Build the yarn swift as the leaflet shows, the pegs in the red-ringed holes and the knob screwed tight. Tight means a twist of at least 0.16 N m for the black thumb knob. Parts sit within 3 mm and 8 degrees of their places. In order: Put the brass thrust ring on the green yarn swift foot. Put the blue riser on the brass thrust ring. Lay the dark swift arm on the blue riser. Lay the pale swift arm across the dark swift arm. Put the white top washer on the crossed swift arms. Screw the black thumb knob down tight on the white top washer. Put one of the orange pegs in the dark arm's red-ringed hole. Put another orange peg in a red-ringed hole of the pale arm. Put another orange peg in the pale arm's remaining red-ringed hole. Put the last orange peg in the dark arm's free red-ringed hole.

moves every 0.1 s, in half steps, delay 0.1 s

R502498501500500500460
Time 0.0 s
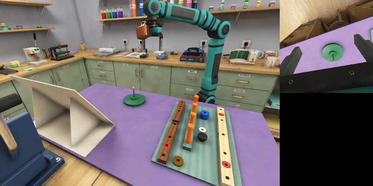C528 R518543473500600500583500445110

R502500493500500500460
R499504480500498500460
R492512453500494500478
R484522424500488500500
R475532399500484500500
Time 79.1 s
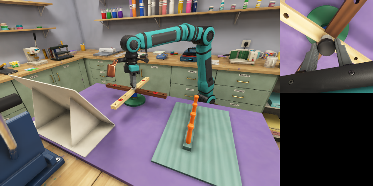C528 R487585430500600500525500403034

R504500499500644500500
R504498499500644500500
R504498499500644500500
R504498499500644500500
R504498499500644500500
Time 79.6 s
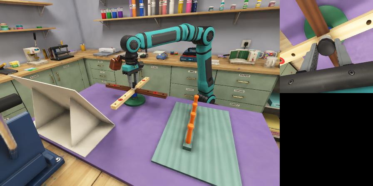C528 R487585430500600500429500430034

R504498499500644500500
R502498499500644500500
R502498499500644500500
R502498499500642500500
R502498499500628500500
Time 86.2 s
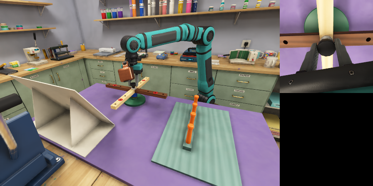C528 R487585430500600500593500463034

R506496498500644500500
R506496498500644500500
R504496499500642500500
R504496499500642500500
R504496499500642500500
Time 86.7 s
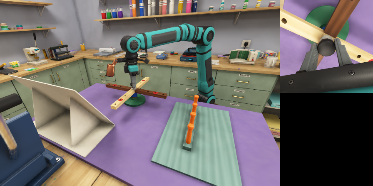C528 R487585430500600500514500401034

R504496499500644500500
R504496499500644500500
R504498499500642500500
R504498499500642500500
R502498499500642500500
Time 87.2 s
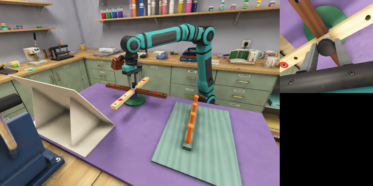C528 R487585430500600500422500438034

R502498499500644500500
R502498499500644500500
R502498499500638500500
R502496499500620500500
R502496499500596500500
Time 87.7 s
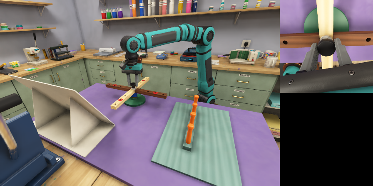C528 R487585430500600500407500536034

R504496499500560500500
hold
hold
hold
R504496499500500500515
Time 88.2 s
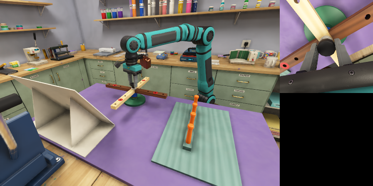C528 R487585430500600500432500573034

R504496501500500500512
hold
R502498501
hold
R502498499500482500500
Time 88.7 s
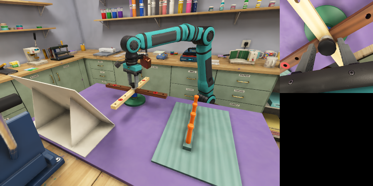C528 R487585430500600500432500573046

R502496499500456500500
R502496501500420500500
R502496501500390500500
R504498501500368500500
R504498499498360501500
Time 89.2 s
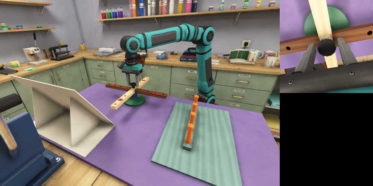C528 R487585430500600500406500534046

R504498499498358501500
R504496501498358501500
R504496501501358502500
R505496503501356502500
R504498501499356502500
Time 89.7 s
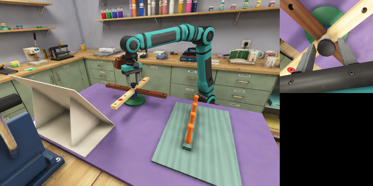C528 R487585430501600500423501436046

R505498503498358501500
R502498501498358501500
R502496501500358500500
R502496501498358501500
R502496501498358501500
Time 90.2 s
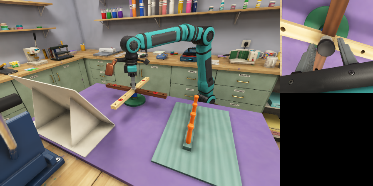C528 R487585430501600500517500401046

R503496503498358501500
R502496501498358501500
R502498501500358500500
R502498501500358500500
R501498502500358500500
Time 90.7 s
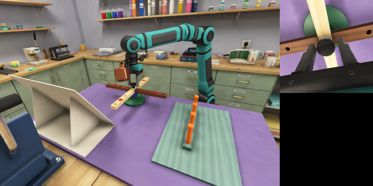C528 R487585430500600500594500465046

R501496502500358500500
R500496500500358500500
R502496499500358500500
R502496499499358498500
R502498499499356498500
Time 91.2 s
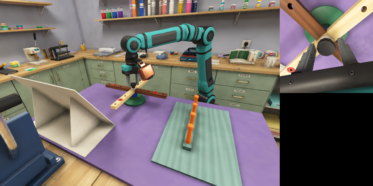C528 R487585430499600500577500563046

R502498499500356500500
R502498499500366500500
R502496499500384500500
R502496499500416500500
R502498499500452500500
